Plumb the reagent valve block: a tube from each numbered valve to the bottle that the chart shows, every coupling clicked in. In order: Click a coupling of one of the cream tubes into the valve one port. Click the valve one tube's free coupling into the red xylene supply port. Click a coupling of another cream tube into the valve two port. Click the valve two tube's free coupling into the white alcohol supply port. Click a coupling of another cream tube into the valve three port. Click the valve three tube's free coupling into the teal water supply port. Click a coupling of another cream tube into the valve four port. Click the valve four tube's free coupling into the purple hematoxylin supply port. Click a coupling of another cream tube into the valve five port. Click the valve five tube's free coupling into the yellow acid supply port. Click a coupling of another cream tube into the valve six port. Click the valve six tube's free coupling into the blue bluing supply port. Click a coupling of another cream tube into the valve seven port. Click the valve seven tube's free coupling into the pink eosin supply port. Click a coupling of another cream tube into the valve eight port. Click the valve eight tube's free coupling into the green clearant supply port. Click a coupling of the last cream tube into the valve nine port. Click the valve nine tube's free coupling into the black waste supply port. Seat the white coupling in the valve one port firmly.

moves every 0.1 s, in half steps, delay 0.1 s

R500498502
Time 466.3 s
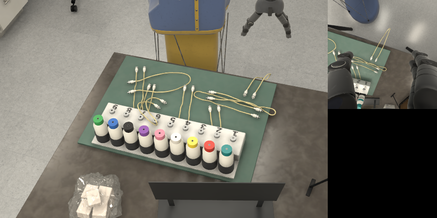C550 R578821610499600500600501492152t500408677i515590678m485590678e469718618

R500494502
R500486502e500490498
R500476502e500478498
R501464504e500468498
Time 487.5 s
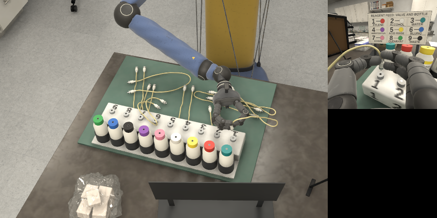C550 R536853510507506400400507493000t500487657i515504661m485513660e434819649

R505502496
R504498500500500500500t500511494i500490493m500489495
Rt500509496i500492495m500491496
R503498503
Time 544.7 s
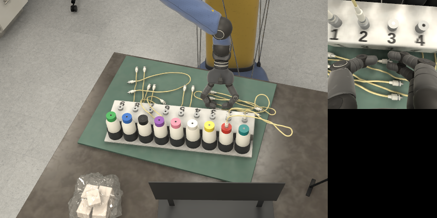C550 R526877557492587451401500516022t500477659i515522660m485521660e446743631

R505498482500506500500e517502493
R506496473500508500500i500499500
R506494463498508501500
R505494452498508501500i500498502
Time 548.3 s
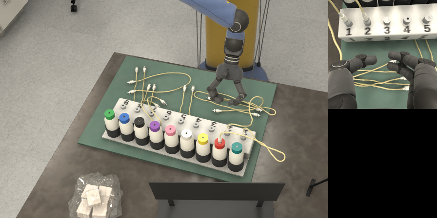C550 R531863553483586453413510549025t500475659i515523660m485523660e457738628

R506494519489564465500
R507494517486572463500
R505494517485578461500e489528500
R505494517483580457500
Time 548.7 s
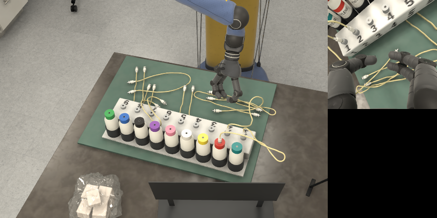C550 R532862556483587453449533579025t500475659i515523660m485523660e454743628

R505494517483582457500
R504496518485582456500
R505496515485582456500e491534500
R504496514483582457500e490526502
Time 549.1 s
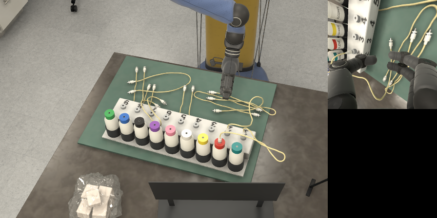C550 R532862560483587453526550583025t500475659i515523660m485523660e450751628

R503496512483582457500
R501498513485582456500
R500496511483582457500
R500498511484580459500e496526500
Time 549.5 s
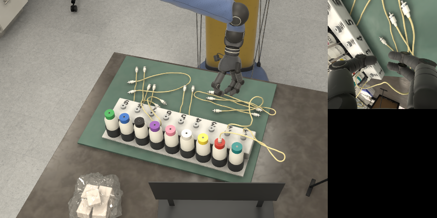C550 R532861562483587453583539541025t500475659i515523660m485523660e448757629

R500500509487578464500e515494494
R500498504491578469500e535448489
R503498503497576477500e573410481
R503498503503574488500e602398479
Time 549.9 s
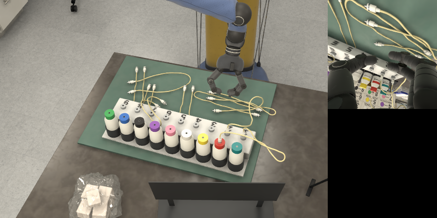C550 R532862563478588457598519490025t500475659i515523660m485523660e452752627

R504494500508574492500e615408483
R502494499510574493500e613418490
R497496499511574491500e601434496
R497496497508576488500e575460498
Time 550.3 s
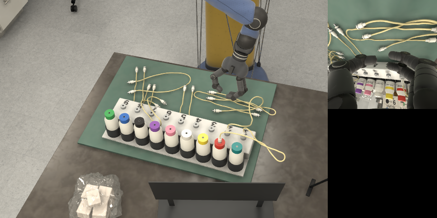C550 R531862563465591477578515439025t500475659i515523660m485523660e475731624

R494496496504576485500e526504495
R494496496498578481500
R489500496491580480500
R488502497486578478500
